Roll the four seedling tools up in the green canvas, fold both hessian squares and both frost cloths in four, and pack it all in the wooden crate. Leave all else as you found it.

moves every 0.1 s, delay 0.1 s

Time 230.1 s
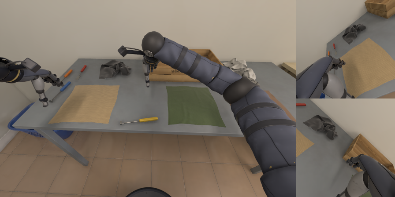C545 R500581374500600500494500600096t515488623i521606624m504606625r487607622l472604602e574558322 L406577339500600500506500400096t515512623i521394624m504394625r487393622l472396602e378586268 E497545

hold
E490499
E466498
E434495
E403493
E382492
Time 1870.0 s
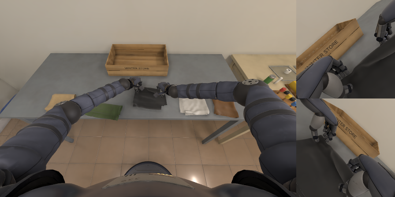C555 R523665383492599515471483594029t515525625i521569626m504569625r487569622l472572610e587575314 L484666395512598514469518407025t515473624i521433625m504433625r487432622l473430609e425596305 E500555

R500498503t500495500i500505500m500505500r500505500l500505500 L500498501i500497500m500497500l500497500
R500498503t500497500i500503500m500502500r500502500l500503500 L501498501t500503500i500497500m500497500r500497500l500497500
R499498503t500496500i500504500m500504500r500504500l500504500 L501498502
R499498503 L500498503t500502500i500498500m500498500r500498500l500498500
R500498504t500497500i500503500m500503500r500503500l500503500 L499498504t500502500
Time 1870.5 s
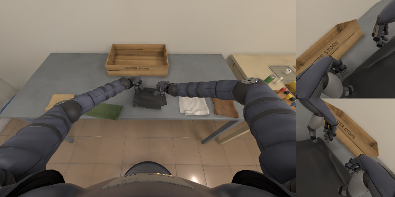C555 R522664385492599515471483594042t515519625i521576626m504576625r487576622l472578610e586574314 L484665397512598514469517407035t515478624i521428625m504428625r487427622l473426609e425595306 E500555

R500498505t500497500m500502500r500503500 L500498504t500502500i500498500m500498500r500498500l500498500
R500499506i500502500m500502500l500502500 L501497505
R500499506t500497500i500502500m500502500r500502500l500502500 L500497505t500502500i500498500m501498500r500498500l500498500
R500498507 L500498505
R501498507i500502500m500502500r500502500l501502500 L500498506t500502500i500499500m500499500
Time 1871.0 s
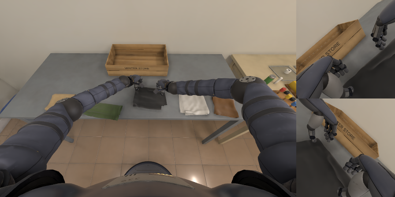C555 R522663388492599515471483594048t514515625i521578626m504579625r487579622l472581610e584574315 L484663399512598514469517407040t515480624i521426625m504426625r487425622l472423609e426594307 E500555

R500498507 L500498507l500499500
R500498508t501498500i500502500m500502500r500502500 L500498506i500499500m500499500r500499500
R500498508 L500498506l500499500e504493505
R500499507l500501500 L500498506t500501500i500499500m500499500r500499500l500499500
R500499507t500499500 L500497506m500499500l500499500
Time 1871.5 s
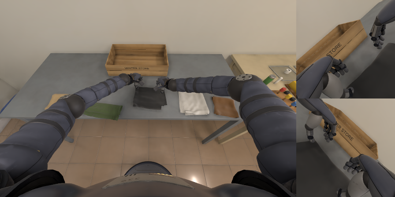C555 R522662393492599515471483594053t515513625i521581626m504581625r487582622l473583610e581572317 L484662403512598514469518407043t515482624i521424625m504424625r487424622l472422609e430591310 E500555

R500499507i500501500m500501500r500501500 L500498505t500501500i500499500m500499500r500499500l500499500
R500498506 L500498504l500499500
R500498506t500499500i500501500r500501500l500501500 L500498504t501501500i500499500m500499500r500499500l500499500
R500499507 L501497504
R500499507t500499500i500501500m501501500r500501500e492496503 L501498503t500501500i500499500m500499500r500499500l500499500
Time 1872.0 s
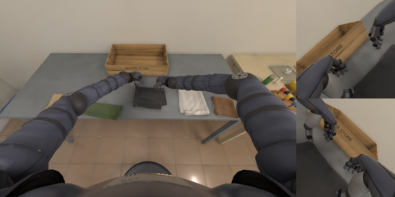C555 R523661396492599515471483594055t515512625i521582626m503582625r487583622l473585610e578572318 L484661405512598514469517407045t515483624i521423625m504423625r487423622l472421609e432589311 E500555

R500498507e492496503 L500498503t500501500
R500498508t500499500i500501500m500501500l500501500e492498503 L499498504t500501500l500499500
R499499508e490498503 L499498504
R500499508t500499500i500501500m500501500r500501500 L500498504t500501500i500499500m500499500r500499500
R500498508 L501497504
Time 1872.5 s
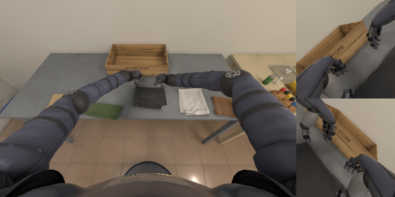C555 R522661400492599515471483594057t515511625i521583626m504583625r487583622l473586610e574570319 L484660407512598514469517407047t515484624i521422625m504422625r487422622l472420609e434589312 E500555

R500498508t500499500 L500498503l500499500
R500498508 L500498503
R500498507e495503500 L500498503t500501500i500499500
R500499506 L500497502
R500499505t500499500i500501500m500501500r500501500l500501500 L500497502
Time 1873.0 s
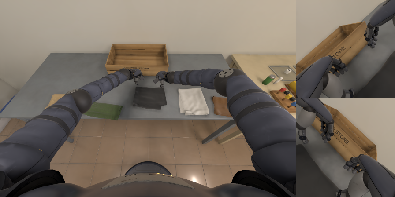C555 R523660405492599515471483594058t515510625i521583626m504584625r487584622l473586610e569570320 L484659409512598514469517407049t515485624i521421625m504421625r487421622l472419609e436588313 E500555

R500497505 L500497502
R501497504e500502499 L500497501m500499500r500499500
R501498502 L500497500
R502499501 L500497500
R502497500 L500497500
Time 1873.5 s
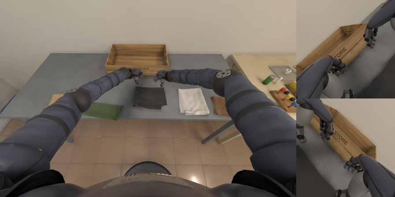C555 R523659407492599515471483594060t515509625i521584626m504584625r487585622l472587610e568570320 L484658410512598514469517407049t515485624i521421625m504421625r487421622l472419609e437587313 E500555

R502496499 L500496499t500501500i500499500r500499500l500499500
R503495500501500500500e510501498 L499495499
R503495499 L498495499
R504495498 L499494498500501500500
R504493498 L499493498t500501500m500499500l500499500
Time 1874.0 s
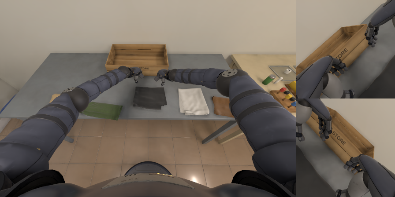C555 R524656406492598516470482594060t515509625i521584626m504584625r487585622l472587610e572569320 L483655409512598514468518407051t515486624i521420625m504421625r487420622l472418609e433586313 E500555

R505493498 L498493498
R506493498 L498492498
R505492497501500501500 L499492497500501499500
R506492497 L498492497i500499500r500499500
R507492497 L498491497
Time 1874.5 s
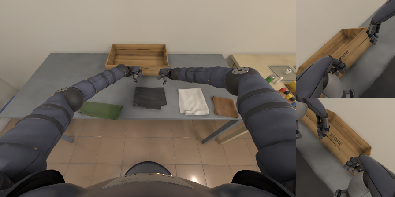C555 R527652405491598517471481594060t515509625i521584626m504584625r487585622l472587610e578567319 L482651408513598514467518407052t515487624i521420625m504420625r487419622l472417609e428585313 E500555

R506490497 L498491497500501500500
R506490496501500500500 L497491497
R507491496 L498491497501501500500t500501500m500499500
R508491496 L498491497501501500500
R507490497501500501500 L498491496500501499500
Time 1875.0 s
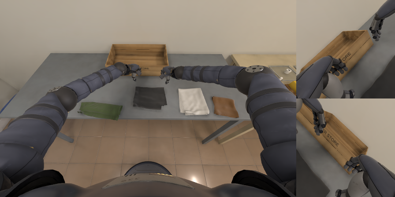C555 R531648404491598518471480594060t515509625i521584626m504584625r487585622l472587610e584565318 L481646407513598515466519408053t515487624i521419625m504419625r487419622l472417609e424584312 E500555

R508490496 L498491496500501499500
R508491495 L498491496500501500500l500499500
R508490496501499500500 L498491496500502500500
R508490496 L497492496
R508491496501500500500 L498492496500501500500
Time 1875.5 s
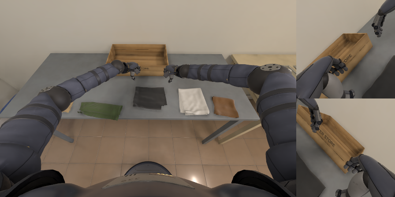C555 R536642401490598520470478593060t515509625i521584626m504584625r487585622l472587610e592561315 L480641404514598515464519409053t515487624i521419625m504419625r487419622l472416609e418582311 E500555

R508491495 L499492496501501500500i500499500r501499500
R508491495 L498493496501501500500e492494499
R509491496501500501500 L498494495500502500500r500499500
R508492495 L498493496
R509493495 L499494496500501499500
